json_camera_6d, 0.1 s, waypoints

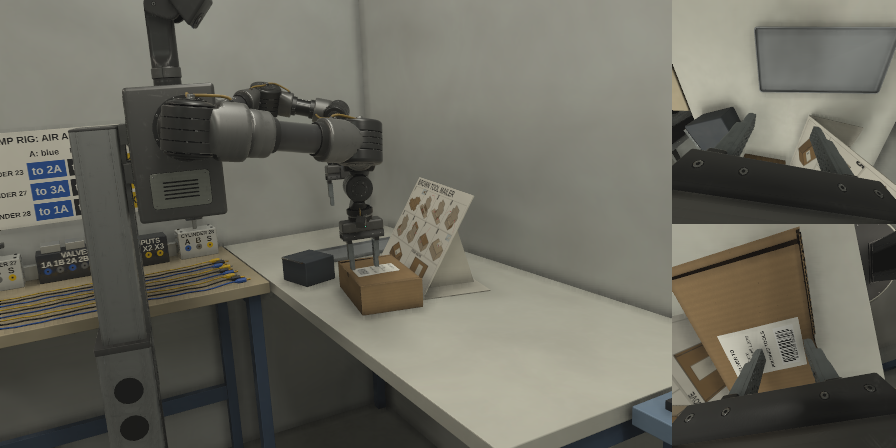R 76 106 1608, 10 97 22, -97 14 -19, 54. L 30 -77 1983, 8 99 14, 97 -11 19, 76. Base. Camera 540, -7 -98 -21
{"right": {"position": [0.076, 0.106, 1.608], "rotation": [0.212, 0.192, -0.958, -0.973, 0.137, -0.187], "gripper": 0.054}, "left": {"position": [0.030, -0.077, 1.983], "rotation": [-0.207, -0.122, 0.971, 0.975, -0.108, 0.195], "gripper": 0.076}, "base": [0.000, 0.000, 0.000]}

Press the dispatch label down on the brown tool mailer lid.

{"right": {"position": [0.076, 0.106, 1.607], "rotation": [0.216, 0.197, -0.956, -0.971, 0.143, -0.190], "gripper": 0.054}, "left": {"position": [0.030, -0.077, 1.982], "rotation": [-0.200, -0.117, 0.973, 0.976, -0.107, 0.187], "gripper": 0.076}, "base": [0.000, 0.000, 0.000]}
